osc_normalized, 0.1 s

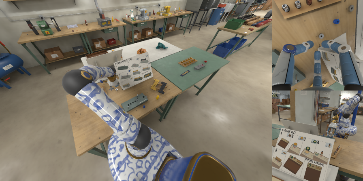R 549 -197 128, 32 -14 -94, 36 -90 26, 24, tips 0 -20 146, 17 10 146, -17 10 147. Base. Camera -8 94 761, 44 -48 -76, -74 -68 0

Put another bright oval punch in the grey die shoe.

[0.169, 0.064, -0.016, 0.047, 0.032, -0.049, 0.66, 0.000, 0.000, 0.000, 0.000, 0.000, 0.000, 0.000, 0.000, 0.000, 0.000, 0.000, 0.000]
